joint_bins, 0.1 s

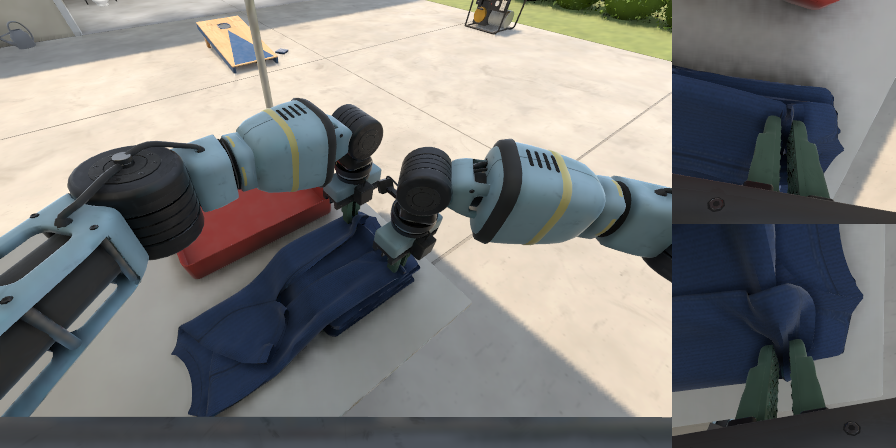R joints 105 33 -89 107 80 -88 37, 466 -119 83, 1 0 -100, 60 -80 0, 11. L joints 110 -3 -94 52 87 -83 -87, 590 -32 82, 1 -1 -100, 60 -80 1, 8. Torso joints 409. Base. Head 0 50. Camera 189 0 531, 64 0 -77, 0 -100 0

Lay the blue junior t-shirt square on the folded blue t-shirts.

128 129 128 128 128 128 127 73 128 127 128 126 128 128 127 48 128 128 128 128 128 128
